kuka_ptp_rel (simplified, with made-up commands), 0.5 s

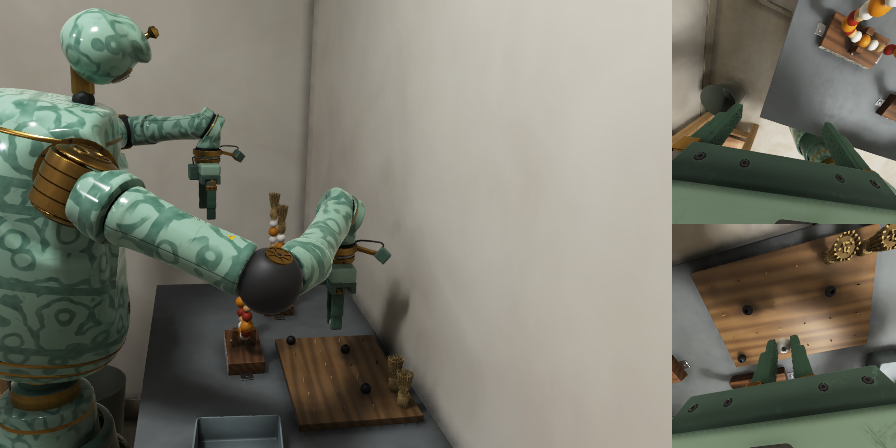R joints 75 36 -67 97 113 -123 105, 517 -185 119, 1 0 -100, -12 -99 0, 19. L joints 81 79 -63 133 135 -121 95, 360 332 214, 0 -1 -100, 1 -100 1, 110. Torso joints 276. Base. Camera 123 -1173 583, 35 90 -25, 94 -35 6

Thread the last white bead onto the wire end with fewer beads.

R: PTP_REL {A1 13.44, A2 -6.25, A3 -7.51, A4 10.70, A5 14.54, A6 -3.43, A7 22.58}
R: GRIP(0.0)
L: PTP_REL {A1 0.04, A2 0.03, A3 0.02, A4 0.00, A5 0.05, A6 -0.02, A7 0.00}
